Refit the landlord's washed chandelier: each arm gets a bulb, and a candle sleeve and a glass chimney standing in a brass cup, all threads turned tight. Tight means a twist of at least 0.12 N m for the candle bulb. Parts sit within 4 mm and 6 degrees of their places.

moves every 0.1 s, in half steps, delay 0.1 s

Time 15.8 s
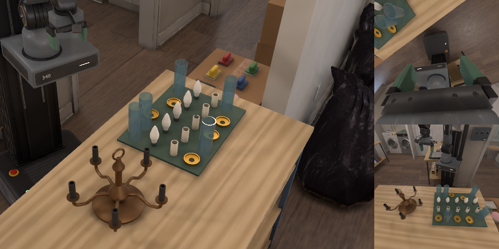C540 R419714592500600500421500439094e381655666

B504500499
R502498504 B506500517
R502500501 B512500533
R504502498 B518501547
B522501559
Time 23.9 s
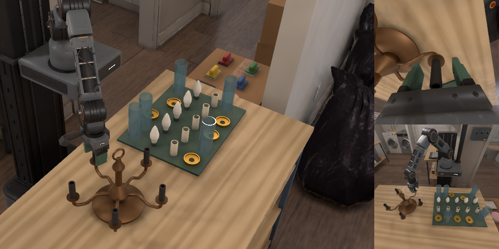C540 R447791543500600501439500579055e427683602

hold
hold
hold
R500500500500500500464
hold
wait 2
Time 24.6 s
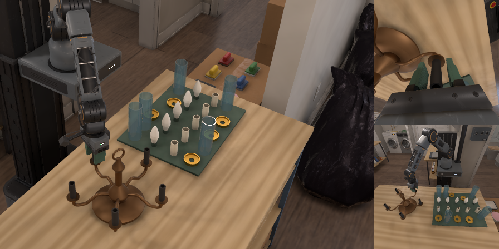C540 R447791543500600500439500579033e427683602

hold
hold
hold
hold
R496500505
R492500512
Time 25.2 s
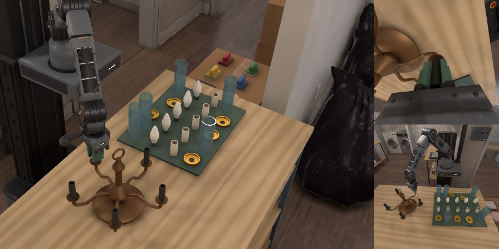C540 R447791543500600500439500579020e427683602

R483500522500498500500
R471500536
R459500547500496500500
R453500547500492500500
R453500541500490500500
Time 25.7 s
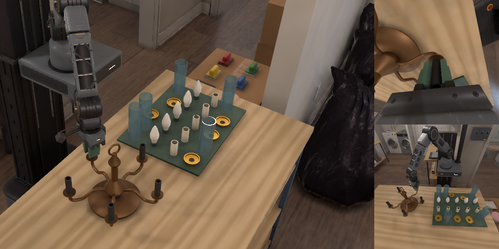C540 R441791550500600500436500577020e424678605

R452500540500490500500
R447500539500488500500
R446500535500484500500
R444500528500482500500
R442500524500480500500
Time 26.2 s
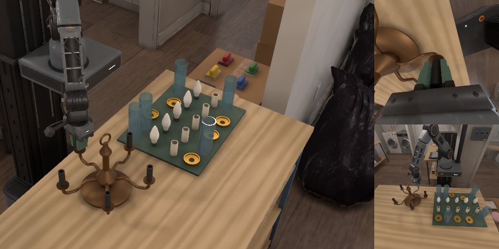C540 R431791557499600500427500568020e420674608

R439500521501476498500
R439500515501474498500
R440500511500474500500
R441500504500472500500
R442500499500470500500
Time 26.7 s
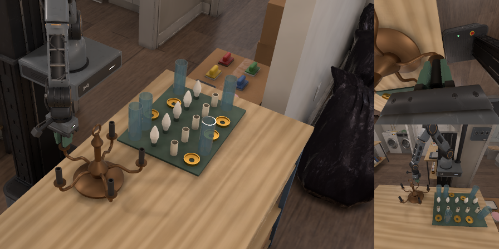C540 R417791559500600500413500549020e413672609

R447500493500472500500
R457500494500478500500
R469500496500486500500
R477500499500494500500
R484500500500498500500
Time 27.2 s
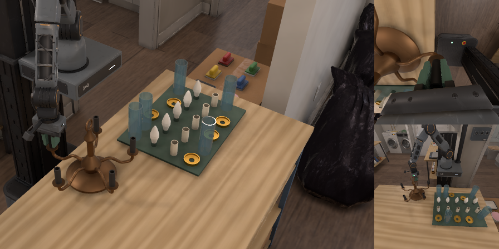C540 R408791557500600500404500529020e408673608

hold
hold
R494500500500500500526
R499500502
R500500500
R499500502
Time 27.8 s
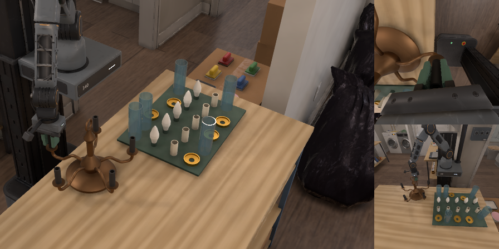C540 R408791557500600500404500529025e408673608

hold
R503500500
hold
hold
hold
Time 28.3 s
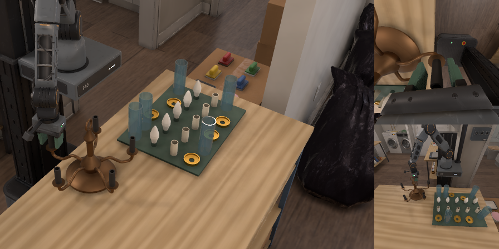C540 R408791558500600500404500529046e408673608

hold
R500480500500500500531
R502458501
R505438504500498500500
R510422506500496500500
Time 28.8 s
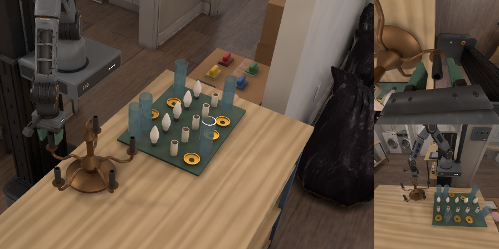C540 R409785558500600500404500529046e408670611

R523412510500492500500
R538410517500488500500
R555418525500482500500
R570430532500476500500
R582448537497472500500
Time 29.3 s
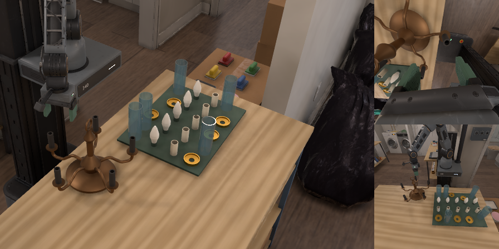C540 R421759563500600499401500514077e411659631

R590466540497470500500
R595480543500466500500
R598490543498464499500
R599502545498464499500
R598508546498464499500
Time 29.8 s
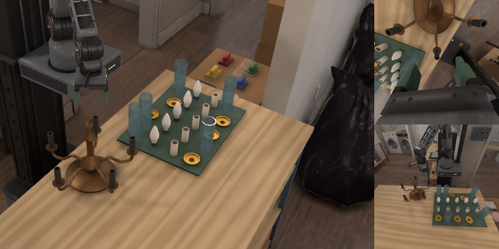C540 R445754574500600496401499485077e415657639

R599516545498466499500
R598520543498466499500
R598524543500466497500
R596526545498468496500
R596530545497470497500
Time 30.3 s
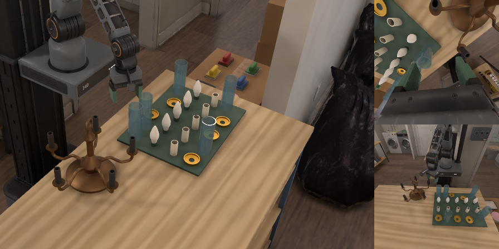C540 R474759587502600495412499452077e426659639

R596532545498470499500
R596534542500472497500
R595536541498472496500
R595536543498474496500
R595536543500476497500
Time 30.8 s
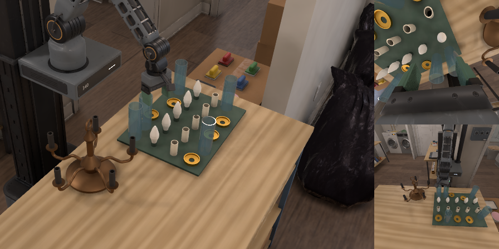C540 R500768598505600494428500430077e441666637

R595538543500476497500
R595538543498478496500
R592540544498480496500
R592540544500480497500
R593542542500482497500
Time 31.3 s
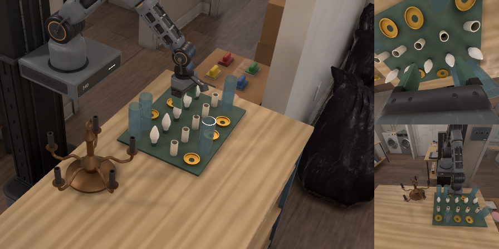C540 R526778610508599494444500417077e459678639

R593544542498482496500
R591546542498484496500
R589546541500484497500
R586550538500486497500
R579554537498488496500
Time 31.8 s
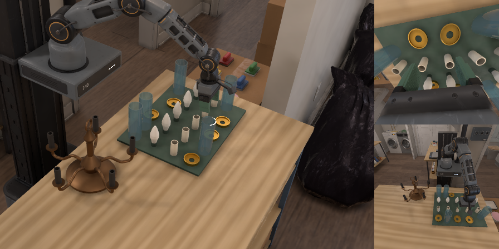C540 R549788620511599495456500410077e472693641

R563556531498490496500
R545554521500492497500
R525548511
R510538504
R503522500
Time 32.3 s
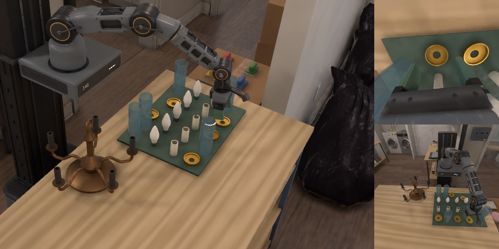C540 R562802626513599495463500407077e481715644

hold
hold
hold
hold
R504512495
R508522494
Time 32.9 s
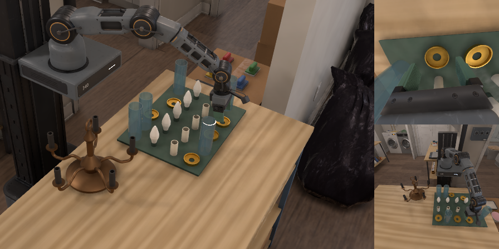C540 R562804625513599495462500407077e482717644

R507532495
R501534498
R498530499
R500520500
R500510500
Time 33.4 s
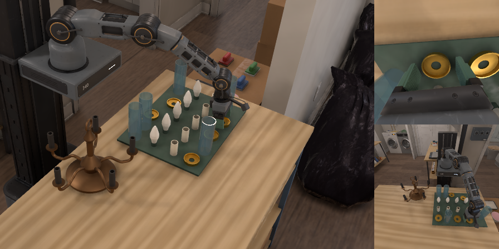C540 R563812625513599495462500407077e483723644

hold
hold
R500500500500500500476
hold
hold
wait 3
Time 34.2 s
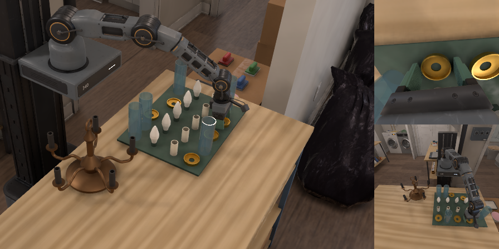C540 R563813625513599495462500407060e483724644

hold
hold
R500496500
R500480500
R498460499
R494438495
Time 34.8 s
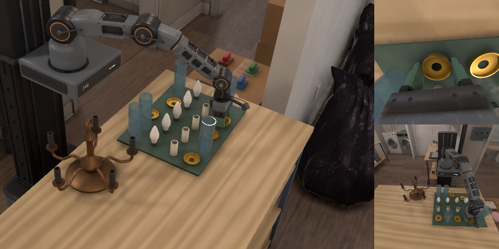C540 R563808625513599495462500407059e482721644

R491420489500502500500
R482408479500504500500
R471406466499506502500
R460412454500508503500
R453422445502510501500
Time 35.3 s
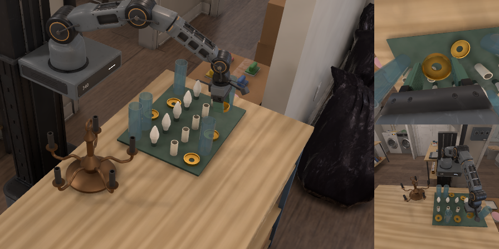C540 R558787619513599494459500409059e478704642

R445432438500510500500
R439442433500512500500
R437450429500514500500
R434456426499514502500
R431462424499516502500
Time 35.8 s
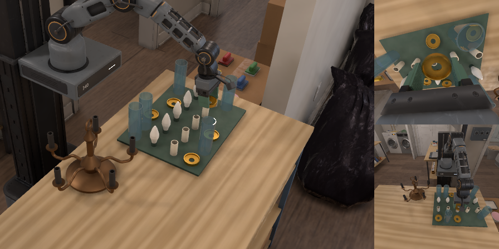C540 R539769599512599493448500415059e463684634

R431468421502518501500
R431472421502518501500
R431476421499516502500
R430480422499518502500
R428482421500518500500
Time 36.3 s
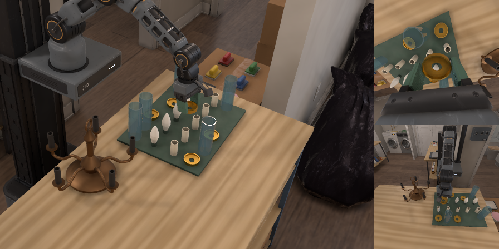C540 R520761577510599491434500425059e452677627

R430484419500518500500
R430486419499518502500
R428490421499520502500
R428490421500520500500
R427492420500518500500
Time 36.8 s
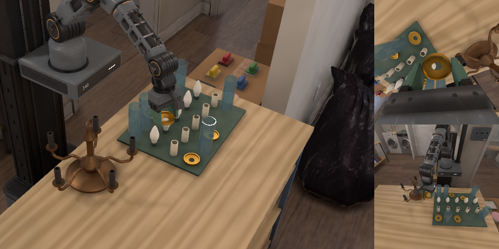C540 R501758558509599489423500437059e445676621

R428496418499518502500
R430500419499518502500
R428502421500518500500
R428508421500516500500
R430514422498516499500
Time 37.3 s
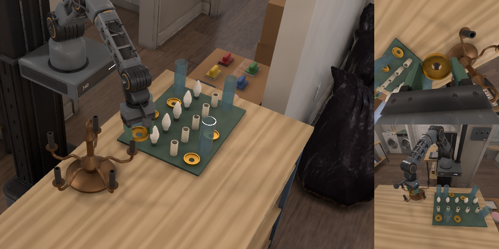C540 R479758533507599488412500452059e436680608

R436528428497516500500
R441540434499514502500
R457550452500510500500
R474556469
R488548487
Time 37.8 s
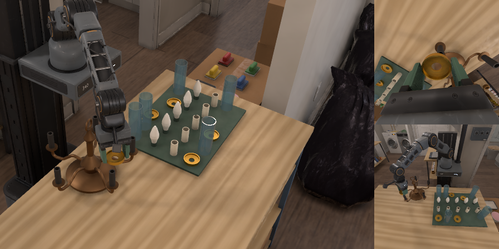C540 R465770518506599488408500462059e432691598

R495536496499502502500
R500518500
R502504501500500500500
hold
R500500500
hold
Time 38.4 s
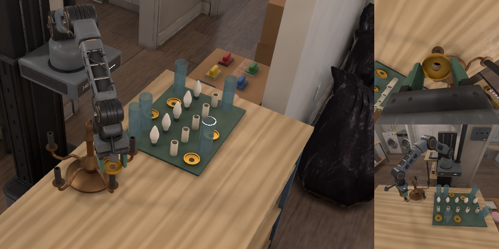C540 R464775517505599487407500462059e433693596

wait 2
R500502500
R500506500
R498510499
R498510499
R498510499
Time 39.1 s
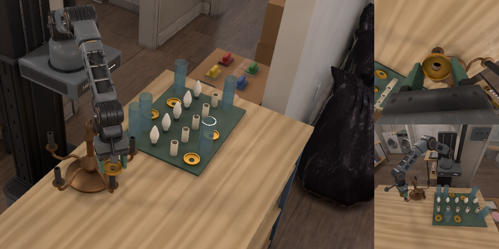C540 R464777517505599487407500462059e433694596

R498510499
R498510499
R500510500
R500510500
R500508500
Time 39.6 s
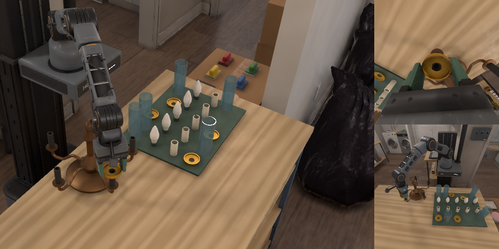C540 R464780517505599487407500462059e433695595

hold
hold
R502502501
R502518501
R500536500
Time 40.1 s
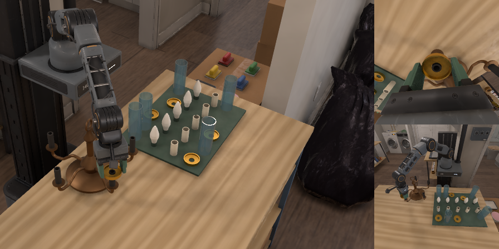C540 R464782517505599487407500462059e433696594

R498550499
R500554500
R500542500
R500526500
R499512502
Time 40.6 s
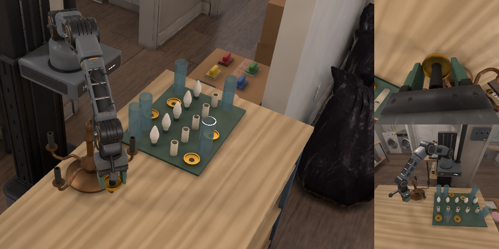C540 R464794517505599487407500462059e434702592

hold
hold
R500500500500500500500
hold
hold
hold
R500500500500500500518
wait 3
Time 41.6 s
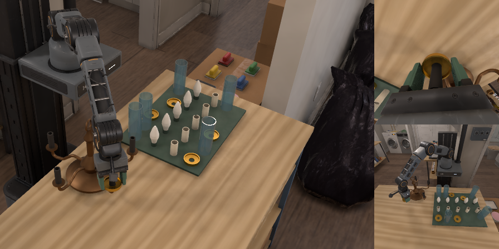C540 R464794517505599487407500462065e434703592

hold
hold
hold
hold
R500484500
R502466501
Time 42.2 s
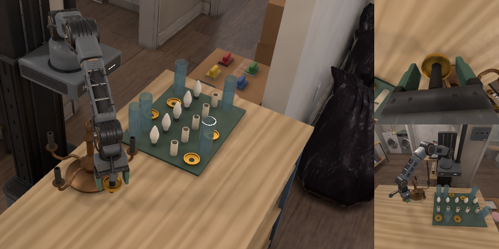C540 R464793517505599487407500462077e434702592

R503444505
R509430511502498501500
R520428526502494501500
R534436543502490501500
R551454561504486501500
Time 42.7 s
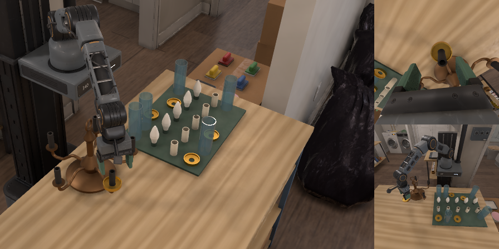C540 R468775523505599488409500458077e435690599

R561472573506484502500
R565490578506482502500
R566502579506480502500
R566512579505480504500
R565516578505480504500
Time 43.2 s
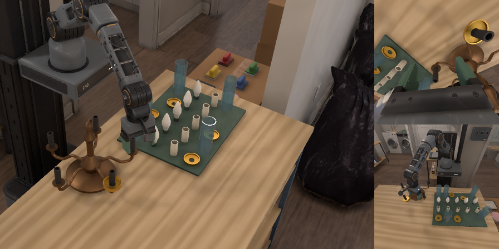C540 R487773544504600493418500443077e442684609

R565520578506480502500
R563524577506480502500
R563528577505478504500
R562532575503478503500
R558538570503482503500
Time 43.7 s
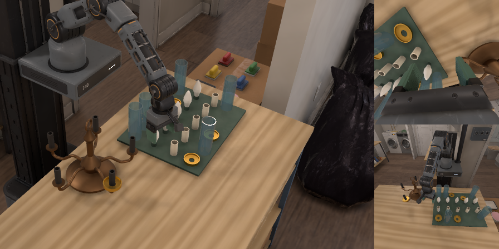C540 R503779563502600498430500429077e450684615

R551544563503484503500
R540548548503486503500
R526550531502492501500
R512544513501496498500
R503534505
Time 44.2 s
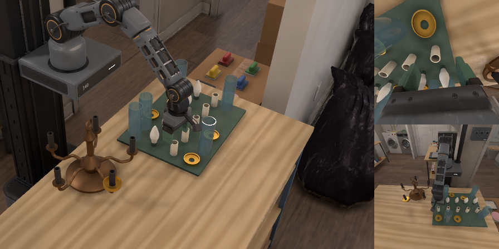C540 R514793576500600500439500421077e460693618

R500518500500500500500
hold
hold
hold
hold
R496512502500500500469
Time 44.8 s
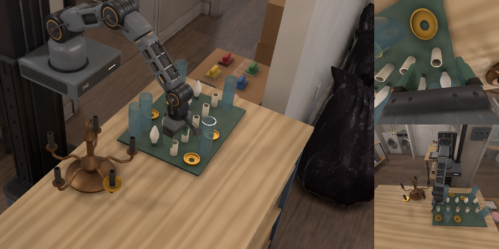C540 R514795576500600500439500421077e461694618

R495526503
R497536503
R500540500
R500534500
R500524500
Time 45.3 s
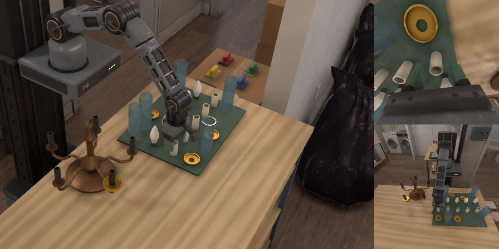C540 R513804577500600500439500421046e463699616

R500510500
hold
hold
R500500500500500500475
hold
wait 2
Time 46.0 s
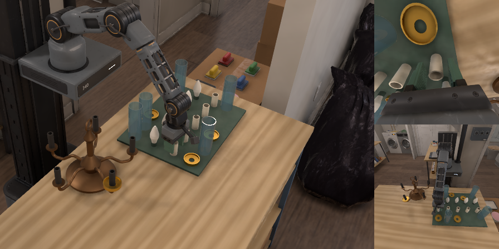C540 R514806577500600500439500421046e464700616

hold
hold
hold
hold
R500490500
R500474500
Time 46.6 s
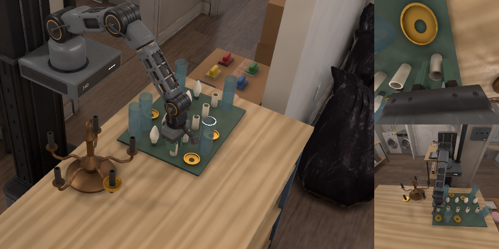C540 R513805577500600500439500421026e463699616

R498454499
R494436495500502500500
R485428481500506500500
R469428462500510500500
R455434445502514501500
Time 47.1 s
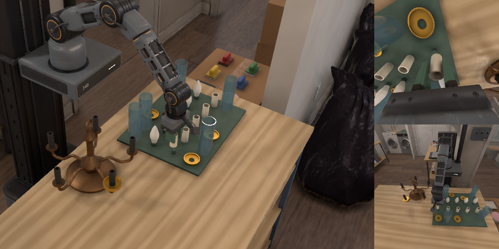C540 R512792575500600499438500422026e459691618

R448442435502518501500
R446448431500518500500
R444454430500518500500
R441456427500520500500
R440460426500520500500
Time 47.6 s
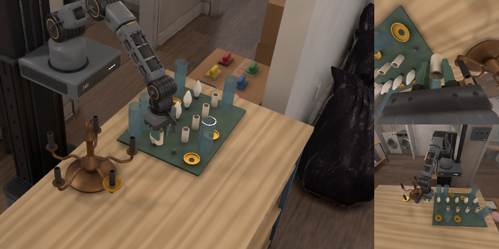C540 R496775556500600500425500434026e446684611

R440462426499518502500
R440464426499518502500
R440466426500520500500
R438468425500520500500
R438474425500518500500
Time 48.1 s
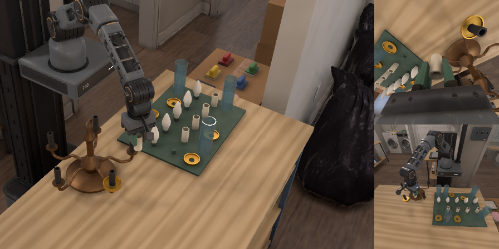C540 R479764535500600500414501450026e438687603

R441482427499516502500
R448496435499514502500
R458514447500512500500
R474526466
R489532485
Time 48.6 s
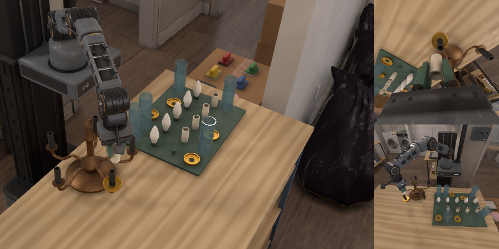C540 R465763519500600501408500461026e434695595

R497524497497502500500
R500512500
R500500500500500500500
hold
hold
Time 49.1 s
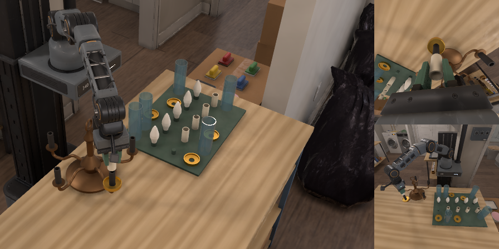C540 R463767517500600500407500463026e433698594

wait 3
R500502500
R503508500
R503512500
R500512500
R500510500
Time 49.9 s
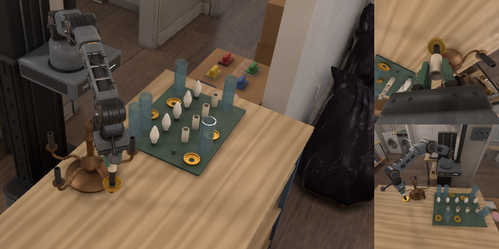C540 R464769517500600500407500463026e434699593

R500510500
R502512501
R502512501
R500510500
R500510500
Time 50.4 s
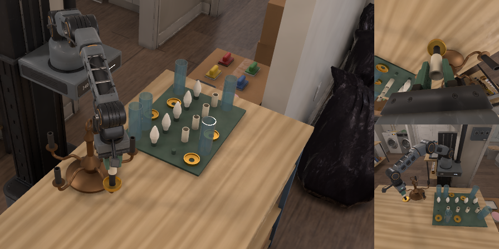C540 R464772517500600500407500463026e434700593

hold
hold
hold
R500516500
R500536500
